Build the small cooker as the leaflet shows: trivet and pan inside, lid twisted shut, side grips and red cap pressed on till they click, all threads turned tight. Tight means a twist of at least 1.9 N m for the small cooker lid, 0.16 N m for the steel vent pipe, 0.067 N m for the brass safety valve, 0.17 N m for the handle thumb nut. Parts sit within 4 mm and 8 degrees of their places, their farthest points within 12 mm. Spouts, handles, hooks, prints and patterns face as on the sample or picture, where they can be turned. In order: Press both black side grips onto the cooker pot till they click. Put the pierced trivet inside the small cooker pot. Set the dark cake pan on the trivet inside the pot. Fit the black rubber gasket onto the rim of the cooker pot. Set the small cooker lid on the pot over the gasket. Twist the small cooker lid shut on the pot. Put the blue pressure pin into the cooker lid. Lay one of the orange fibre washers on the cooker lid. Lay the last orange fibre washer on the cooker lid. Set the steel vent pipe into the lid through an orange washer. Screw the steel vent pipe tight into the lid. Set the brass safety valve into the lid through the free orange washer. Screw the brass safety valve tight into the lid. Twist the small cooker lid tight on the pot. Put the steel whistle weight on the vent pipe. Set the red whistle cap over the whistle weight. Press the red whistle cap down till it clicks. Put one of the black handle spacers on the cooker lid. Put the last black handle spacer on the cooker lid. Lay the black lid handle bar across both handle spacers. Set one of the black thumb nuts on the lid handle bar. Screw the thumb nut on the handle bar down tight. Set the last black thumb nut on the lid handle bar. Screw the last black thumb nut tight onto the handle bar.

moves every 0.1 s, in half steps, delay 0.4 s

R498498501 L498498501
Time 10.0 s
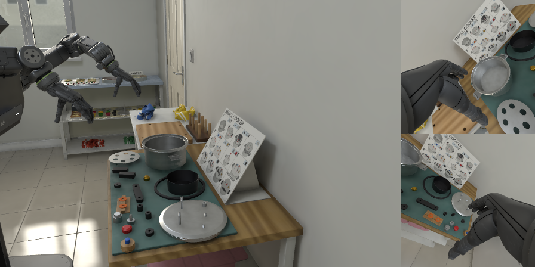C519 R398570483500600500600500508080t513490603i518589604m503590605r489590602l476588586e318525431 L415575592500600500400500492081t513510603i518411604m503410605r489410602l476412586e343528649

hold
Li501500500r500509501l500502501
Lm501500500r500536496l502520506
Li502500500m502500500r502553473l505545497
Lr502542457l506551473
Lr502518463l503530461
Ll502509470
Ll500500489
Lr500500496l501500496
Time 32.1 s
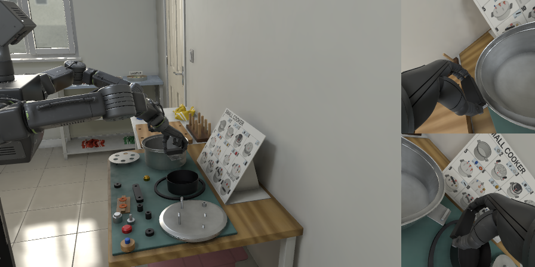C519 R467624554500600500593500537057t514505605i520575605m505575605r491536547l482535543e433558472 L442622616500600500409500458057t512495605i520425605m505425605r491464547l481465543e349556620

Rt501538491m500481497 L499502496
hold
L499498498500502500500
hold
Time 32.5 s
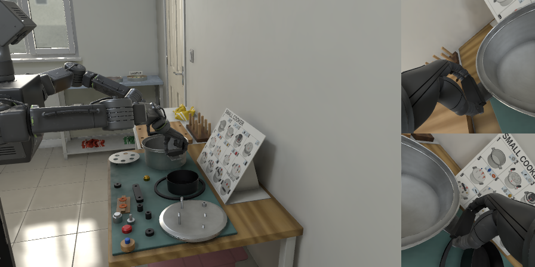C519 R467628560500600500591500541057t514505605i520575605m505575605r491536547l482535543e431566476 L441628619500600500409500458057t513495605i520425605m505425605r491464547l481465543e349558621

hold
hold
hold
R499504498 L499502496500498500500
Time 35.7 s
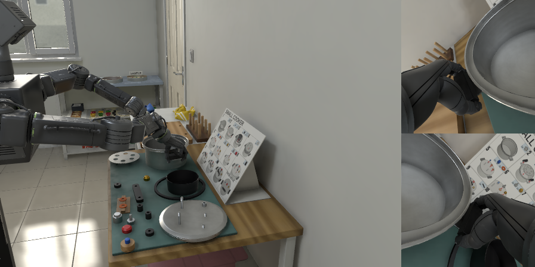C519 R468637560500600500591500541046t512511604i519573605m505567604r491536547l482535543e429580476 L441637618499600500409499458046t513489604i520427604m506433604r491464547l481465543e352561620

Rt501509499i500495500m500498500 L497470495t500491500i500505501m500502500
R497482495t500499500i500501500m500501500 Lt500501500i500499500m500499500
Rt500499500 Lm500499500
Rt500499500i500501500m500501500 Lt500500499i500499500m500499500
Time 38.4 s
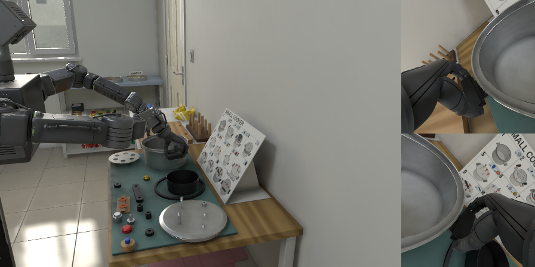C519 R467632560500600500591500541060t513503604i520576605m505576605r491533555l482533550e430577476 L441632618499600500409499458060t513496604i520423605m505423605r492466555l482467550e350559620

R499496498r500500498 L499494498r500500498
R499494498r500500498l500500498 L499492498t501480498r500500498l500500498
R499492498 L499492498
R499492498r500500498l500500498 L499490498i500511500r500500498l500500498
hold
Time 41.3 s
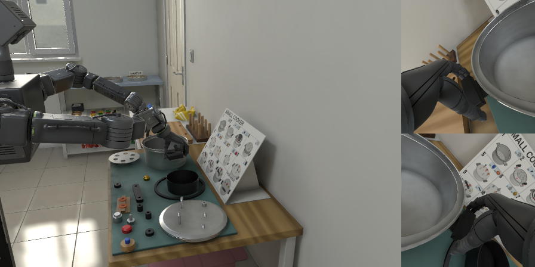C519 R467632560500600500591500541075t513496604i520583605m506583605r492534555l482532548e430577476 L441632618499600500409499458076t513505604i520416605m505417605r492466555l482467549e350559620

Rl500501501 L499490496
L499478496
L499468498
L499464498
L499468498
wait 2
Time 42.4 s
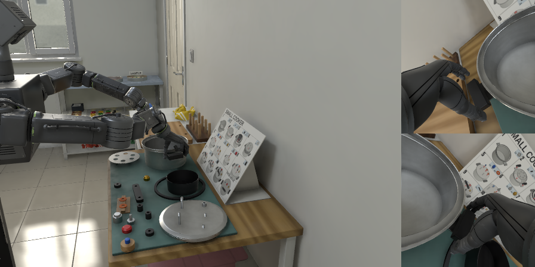C519 R467632560500600500591500541075t513496604i520583605m506583605r492534555l482533550e430577476 L441626618499600500409499458076t513505604i520416605m505417605r492466555l482467549e348558621

Lt500502500i496497500m499523494
Lt500504499i494496499m499541476
Lt500504499i494497499m500537464
Lt500503499m502520467
Lm501506484
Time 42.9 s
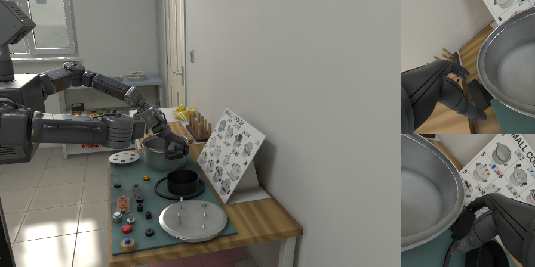C519 R467632560500600500591500541075t513496604i520583605m506583605r492534555l482533550e430577476 L441626618499600500409499458073t513506604i519414605m505426604r492466555l482467549e348558621

Lm500502494
Lm500500496
Lm500500497
hold
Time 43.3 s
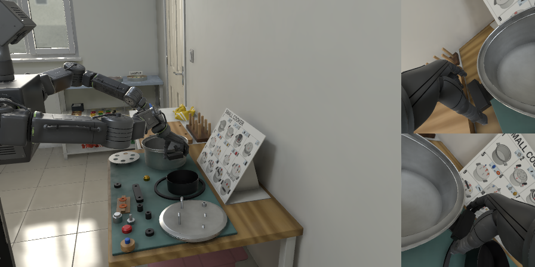C519 R467632560500600500591500541075t513496604i520583605m506583605r492534555l482533550e430577476 L441626618499600500409499458060t513510603i513412604m505463566r492466555l482467549e348558621

R499492498 L497494497500502500500t500492501i500504501
R499476498 L490482491500512500500i500505501
R496458489500504500500 L479470483500524500500
R493440470500510500500 L458464470500540500500t500496501i500504501
R486434447500516498500e526450457 L439464455500552500500t500500501i500502500
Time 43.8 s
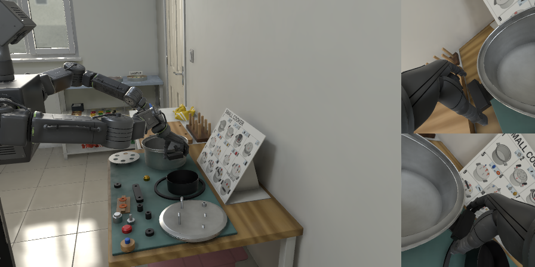C519 R467632560500600500591500541075t513496604i520583605m506583605r492534555l482533550e430577476 L441626618499600500409499458057t513508604i513413604m505463563r492466555l482467549e348558621

R482438428502520499500e532432444 L421470443500562498500t500501500
R480450419500520500500e528426441 L409480432500566498500
R482468428500518502500e520436449 L402496426500568500500
R486484443500514502500 L400512425498568500500
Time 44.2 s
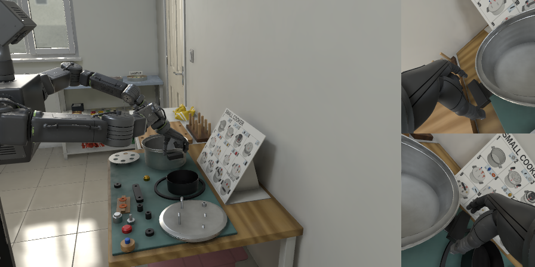C519 R467625557500600500593500538075t513496604i520583605m506583605r492534555l482533550e433573472 L436621616499600500404499473048t513502605i513418606m505463562r492466555l482467549e340558622

R492494465e505470481 L402536428498566500500
R496500483e501484494 L411558434498558500500
L432578449498542500500
L453588464500526502500
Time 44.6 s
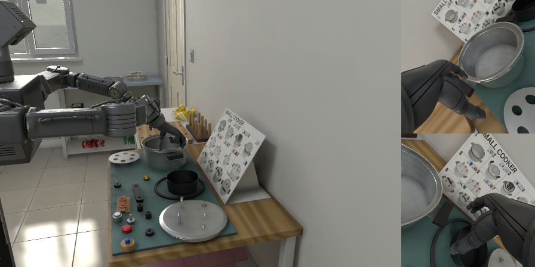C519 R464617546500600501596499528075t513496604i520583605m506583605r492534555l482533550e437562462 L422619605500600501400500510049t513503604i513419605m505463562r492466555l482467549e324562621

L474580480500514502500
L486560489
L493534494
hold
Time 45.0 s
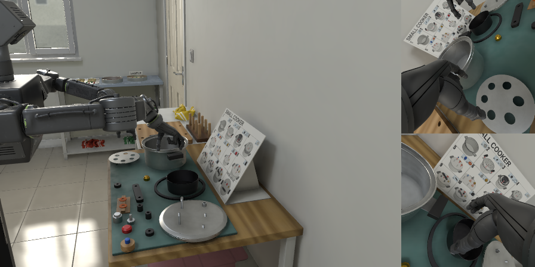C519 R463617543500600500597500525075t513496604i520583605m506583605r492534555l482533550e437560461 L407631594501600500409500541049t513503604i513419605m505463562r492466555l482467549e317566619

hold
hold
hold
L500512498
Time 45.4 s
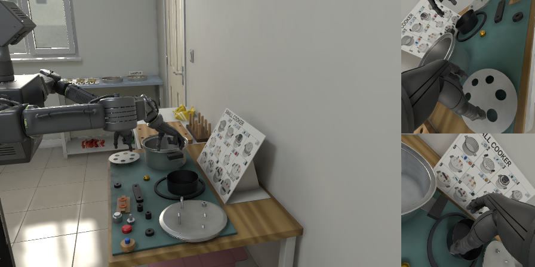C519 R464617543500600500597500525075t513496604i520583605m506583605r492534555l482533550e437560461 L406639593500600500410500544049t513503604i513419605m505463562r492466555l482467549e319566620

L502524499
L502540500
L500546498
L499544498
L499534498
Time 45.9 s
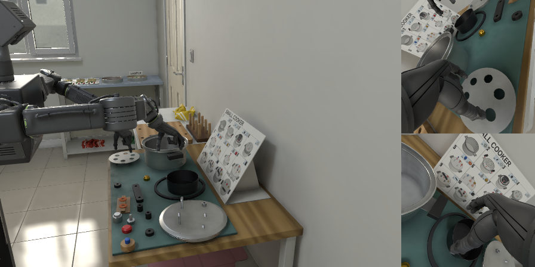C519 R464617543500600500597500525075t513496604i520583605m506583605r492534555l482533550e437560461 L406640593500600500410500543049t513503604i513419605m505463562r492466555l482467549e320566620

L499520498
L499510498
hold
Lt500497500i500504500
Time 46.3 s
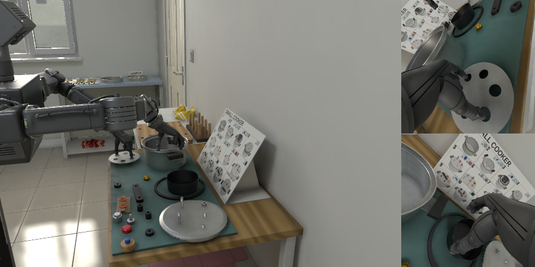C519 R464617543500600500597500525075t513496604i520583605m506583605r492534555l482533550e437560461 L406647593500600500410500544049t513503604i513419605m505463562r492466555l482467549e324566621

Lt500495500i500506500
Lt500495500i500506500
Lt500495500i500506500
Lt500495500i500506500
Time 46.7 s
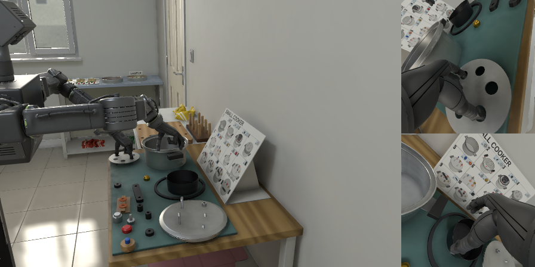C519 R464617543500600500597500525075t513496604i520583605m506583605r492534555l482533550e437560461 L406650594500600500410500543048t513502604i513420605m505463562r492466555l482467549e325566621

Lt500496500i500506500
Lt500499500i500502500
Lt500494500i500506500m500500499r500500499
Lt500489500i500511500m500500497r500500497l501500498
Lt500487500i500512500
Lt501486500i501513499m500500497
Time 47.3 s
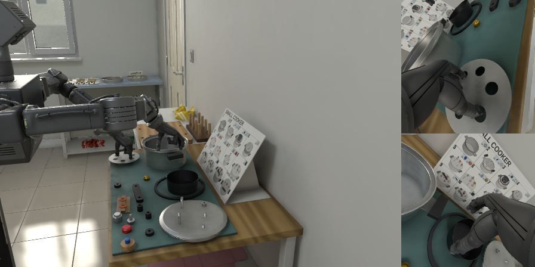C519 R464617543500600500597500525075t513496604i520583605m506583605r492534555l482533550e437560461 L406650594500600500410500543038t513496604i513428605m505463562r492466555l482467549e325566621

Lm500500497r500500498l500500498
Lt501487499r500500498
Lm500500497r500500498l500500498
hold
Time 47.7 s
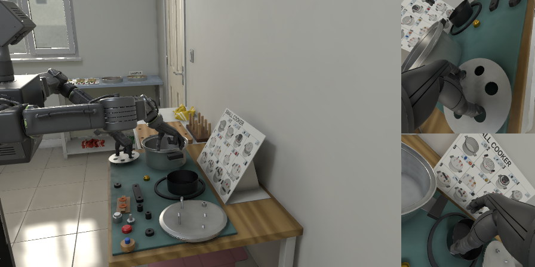C519 R464617543500600500597500525075t513496604i520583605m506583605r492534555l482533550e437560461 L406650594500600500410500543034t513494605i513431605m505463559r492466553l482467548e325566621

Lm500500498r500500498l501499498
Lm500500498r500500498
L499486498
L499466498m500499498r500499498l500499499
L499436498
L499406498
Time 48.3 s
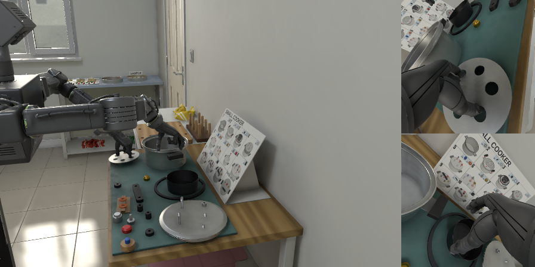C519 R464617543500600500597500525075t513496604i520583605m506583605r492534555l482533550e437560461 L406650594500600500410500543033t513494604i513432605m505463555r492466549l483466544e325566621

L501384496500498500500
L507372496500496500500r499499499l499500499
L532382493500490500500
L570406492500482500500
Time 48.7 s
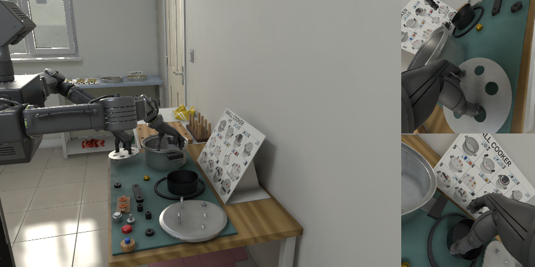C519 R464617543500600500597500525075t513496604i520583605m506583605r492534555l482533550e437560461 L406641594500600500410500543034t513494604i513432605m505462553r492465548l482465543e320566620

L603436489500474500500
L624458486500472500500
L633476484500470500500
L636486482500472498500
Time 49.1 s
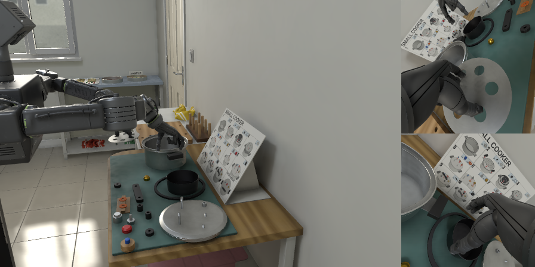C519 R463617543500600500597500525075t513496604i520583605m506583605r492534555l482533550e437560461 L411622593500600500408500539034t513494604i513432605m505462553r491465547l481465542e319564620

L631498483500474498500
L625508484500476498500
L606518488500480498500
L578526489500484498500
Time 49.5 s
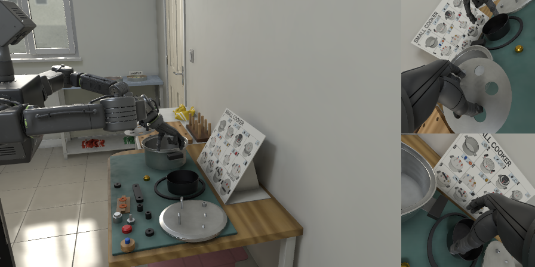C519 R464617543500600500597500525075t513496604i520583605m506583605r492534555l482533550e437560461 L436616591499600500402499521034t513494604i513432605m505462553r491465547l481465542e341559622

L546526494
L521518497
hold
hold
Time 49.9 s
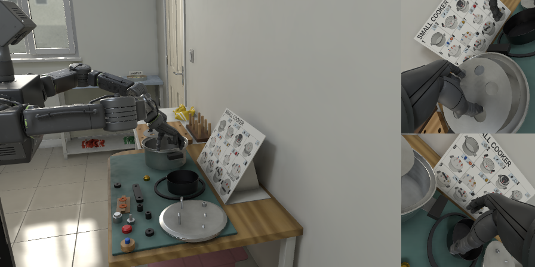C519 R464617543500600500597500525075t513496604i520583605m506583605r492534555l482533550e437559461 L453619589499600499401499510034t513494604i513432605m505462553r491465547l481465542e359559618

hold
hold
L499514496
L499532498
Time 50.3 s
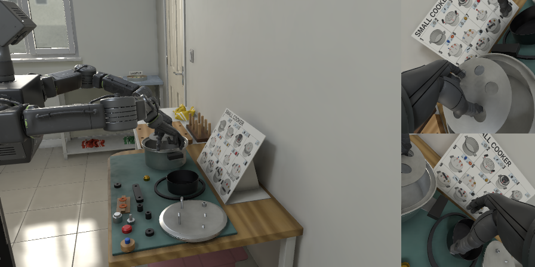C519 R463617543500600500597500525075t513496604i520583605m506583605r492534555l482533550e437559461 L454621589500600500400500509034t513494604i513432605m505462553r491465547l481465542e362559617

L499556498
L499574498e520522492
L499588498502498499500
L499592498
L497584497
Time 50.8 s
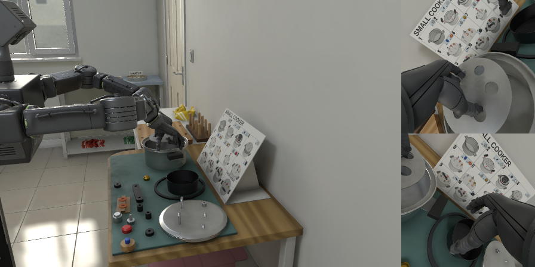C519 R464617543500600500597500525075t513496604i520583605m506583605r492534555l482533550e437559461 L454626589500600500400500509034t513494604i513432605m505462553r491465547l481465542e363561617

L497566497500500500500
L497546497
L499530498
L499516498
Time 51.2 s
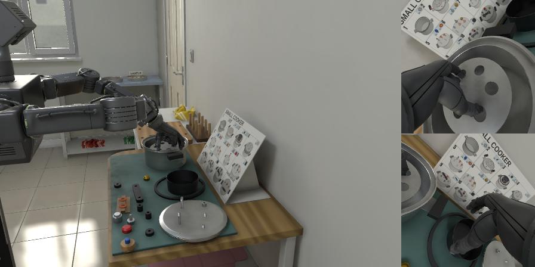C519 R464617543500600500597500525075t513496604i520583605m506583605r492534555l482533550e437560461 L455639589500600500400500508034t513494604i513432605m505462553r491465547l481465542e367567615

Lt500491500i500508500r500499500
Lt500497500i500503500r500499500
Lt500501500i500499500r500501500
Lt500501500r500501500
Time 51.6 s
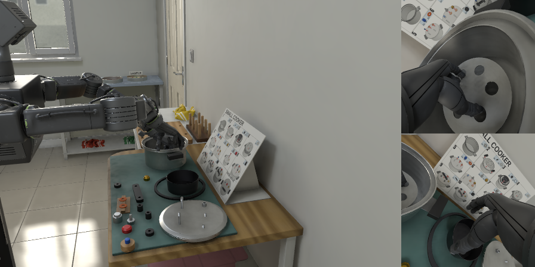C519 R464617543500600500597500525075t513496604i520583605m506583605r492534555l482533550e437560461 L455648589500600500400500509034t513494604i513432605m505462553r491465547l481465542e368570614

Lt500501500i500499500
Lt500502500i500498500
Lt500505500i500493500m500500501r500500501l500500501
Lt500509500i500488500m500501505r500500503l500501503
Lt500507500i500491500m500502506r500501506l501501505
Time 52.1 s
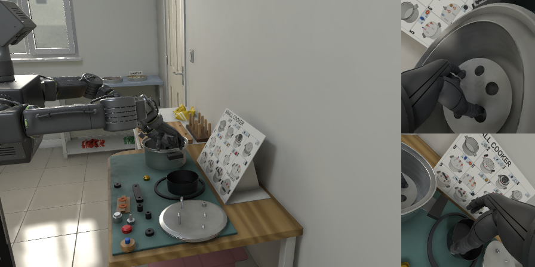C519 R464617543500600500597500525075t513496604i520583605m506583605r492534555l482533550e437560461 L454648589500600500400500509037t513496604i513430605m505462553r491465547l481465542e368570614

Lt500501500i500497500m500501506l501501503
Lt500497500m500500505r500500503
Lr500500502l500500501
hold
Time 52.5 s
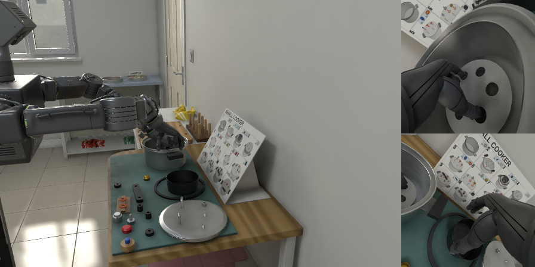C519 R464617543500600500597500525075t513496604i520583605m506583605r492534555l482533550e437560461 L454648589500600500400500509049t513504605i513420605m505463556r491465549l481466544e368570614

Lr500500502l500500501
Ll501500501
Ll501500501
Ll500500501
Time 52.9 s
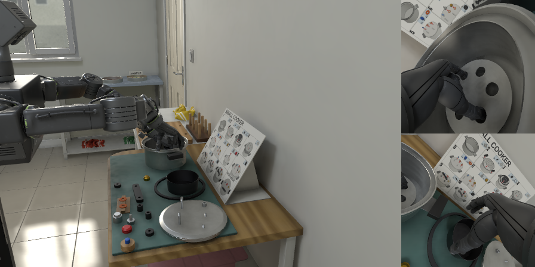C519 R464617543500600500597500525075t513496604i520583605m506583605r492534555l482533550e437560461 L454648589500600500400500509048t513502605i513419605m505464562r491466554l481467548e368570614

L499488498l500500501
L499472498
L499448498
L499424498
L499408498e486458509
L497402497
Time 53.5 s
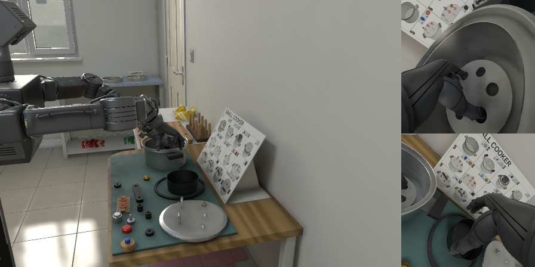C519 R464617543500600500597500525075t513496604i520583605m506583605r492534555l482533550e437560461 L455647589500600500400500508048t513502604i513419605m505464562r491466555l482467549e368569614

L497412497
L499430498
L499452498
hold
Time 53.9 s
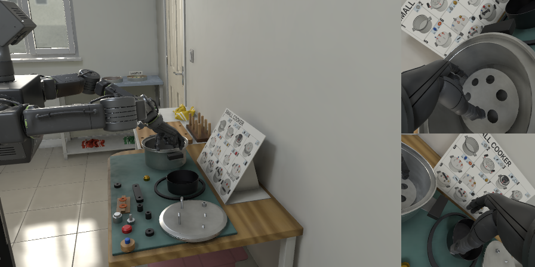C519 R464617543500600500597500525075t513496604i520583605m506583605r492534555l482533550e437559461 L455633589500600500400500508048t513502604i513419605m505464562r491466555l482467549e365563616

L499488496
hold
hold
hold
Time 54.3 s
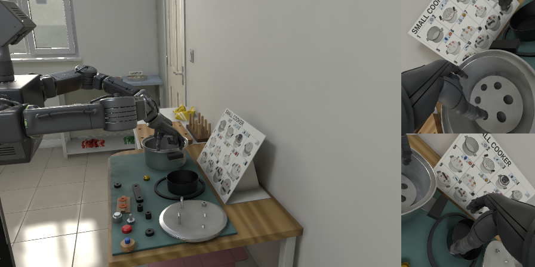C519 R464617543500600500597500525075t513496604i520583605m506583605r492534555l482533550e437559461 L454624589500600500400500508048t513502604i513419605m505464562r491466555l482467549e363560617

hold
Lt500501500i501499500m500500504
Lt500504500i503496500m499497519
Lt500506499i505493499m499479535
Lt500507499i506494499m500459536
Li504496499m501458522
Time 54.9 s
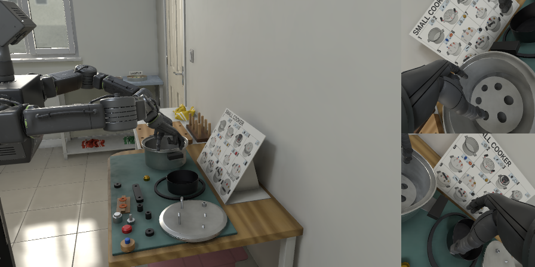C519 R464617543500600500597500525075t513496604i520583605m506583605r492534555l482533550e437559461 L455623589500600500400500509048t513502604i513419605m505464563r491466555l482467549e363560617

Lm501470506
Lm501483500
hold
R499498496 L499496496t500498501i500506501m500505500l501501501
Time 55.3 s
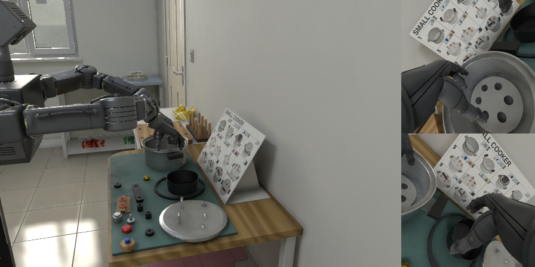C519 R464617543500600500597500525075t513496604i520583605m506583605r492534555l482533550e437559461 L455623589500600500400500509077t512510603i519412604m505428605r491466555l482467549e363560617

R503494480e502486490 L499488485499500496500t500492501i500512501m500512500
R507490461e504468472 L501476469499500494500t500489501i500514501m500512500
R515488434e508466448 L503472441500500490500t500489501i500512500m500512500
R521490408e507456426 L505474415499500487500i500512500m500512500
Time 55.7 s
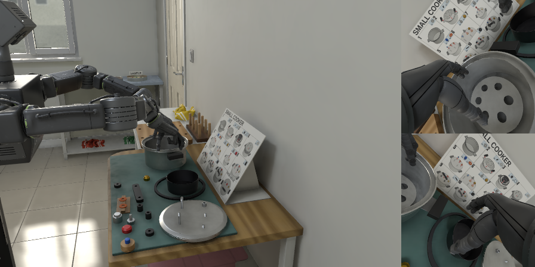C519 R464617543500600500597500525075t513496604i520583605m506583605r492534555l482533550e437559461 L455623589500600500400500508081t512509604i520415605m505416605r491466555l482467550e363560617

R527494391e505462409 L508482393499500485500t500496499i500511500m500512500
R530494382e501472398 L511488383499500485500t500496498i500512500m500512500
R530498378e497486390 L510496377497500485500t500493499i500512500m500512500
R530498378e492494393 L510502377497500485500t500490500i500506500m500505500
